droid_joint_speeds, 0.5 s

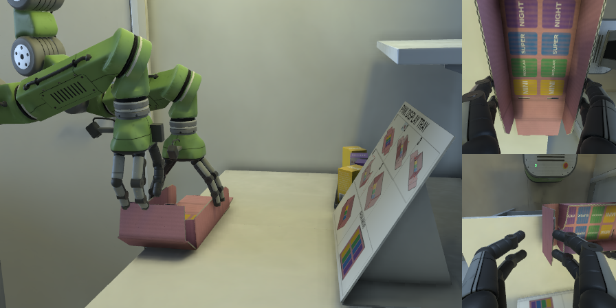R joints 0 -14 65 61 128 145 35, 492 -173 131, 1 9 -100, 0 100 9, 43, tips 18 -30 147, 18 30 146, -18 30 146, -18 -30 147. L joints -18 -4 50 55 45 -127 62, 501 58 57, 0 0 -100, -100 2 0, 126, tips 18 75 145, 18 -76 145, -18 -76 145, -18 76 145. Torso joints 757. Base. Camera 868 -1043 405, -23 95 -21, 97 23 -2

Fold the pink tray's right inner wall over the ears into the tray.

[0.44, 0.00, 0.07, -0.16, 0.16, -0.03, -0.37, 0.65, 0.000, 0.000, 0.000, 0.000, 0.000, 0.000, 0.000, 0.000, 0.000, 0.000, 0.000, 0.000, 0.00, 0.02, -0.07, 0.05, 0.01, -0.01, 0.00, 0.04, 0.000, -0.005, 0.004, 0.000, 0.008, 0.003, 0.000, 0.007, 0.003, 0.000, -0.008, 0.003, 0.005, 0.000, 0.000, 0.000]
